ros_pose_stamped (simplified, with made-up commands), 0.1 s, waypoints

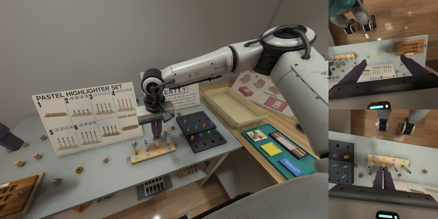R 425 -89 903, 0 0 -100, 2 100 0, 6. L 380 315 1093, 0 0 -100, 0 100 0, 128. Base. Head -19 42. Camera 149 -27 1312, 70 -24 -67, -33 -95 0
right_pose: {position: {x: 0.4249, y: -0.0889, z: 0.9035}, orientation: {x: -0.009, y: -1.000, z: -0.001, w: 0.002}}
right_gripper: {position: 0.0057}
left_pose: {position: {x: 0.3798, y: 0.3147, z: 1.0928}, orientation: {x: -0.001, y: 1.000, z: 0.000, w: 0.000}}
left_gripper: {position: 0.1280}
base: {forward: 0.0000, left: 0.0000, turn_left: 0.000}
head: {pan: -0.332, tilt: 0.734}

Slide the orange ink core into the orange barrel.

right_pose: {position: {x: 0.4249, y: -0.0889, z: 0.9036}, orientation: {x: -0.012, y: -1.000, z: -0.001, w: 0.002}}
right_gripper: {position: 0.0257}
left_pose: {position: {x: 0.3789, y: 0.3155, z: 1.0924}, orientation: {x: -0.001, y: 1.000, z: 0.000, w: 0.000}}
base: {forward: 0.0004, left: -0.0004, turn_left: 0.001}
head: {pan: -0.329, tilt: 0.733}
